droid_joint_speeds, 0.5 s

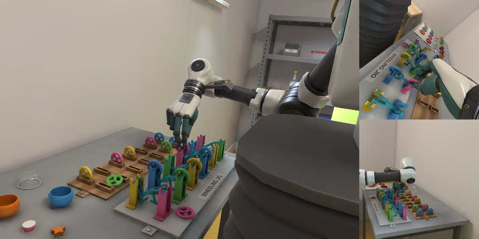R joints 16 40 78 -101 100 86, 395 -294 96, 0 6 -100, -2 100 6, 2, tips 15 39 124, 24 56 125, 7 56 125, -10 43 56, -22 42 51. Torso joints 369. Base. Camera 93 383 359, 41 -87 -26, -89 -45 10

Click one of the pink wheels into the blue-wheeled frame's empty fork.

[0.00, -0.01, -0.01, -0.01, -0.01, -0.01, 1.00, 0.000, 0.000, 0.000, 0.000, 0.000, 0.000, 0.000, 0.000, 0.000, 0.000, 0.000, 0.000, 0.000, 0.000, 0.000, 0.000, 0.000, 0.000, 0.000]
